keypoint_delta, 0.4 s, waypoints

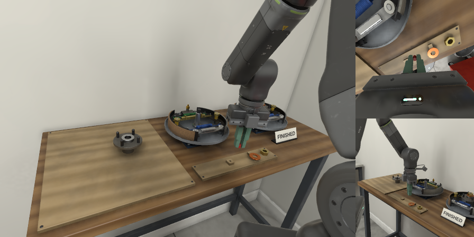R 226 332 548, 0 100 0, 100 0 5, 9. Base. Camera 386, 4 43 90, 100 -9 0

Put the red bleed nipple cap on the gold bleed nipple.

R433431591510500500492500501 B500500500
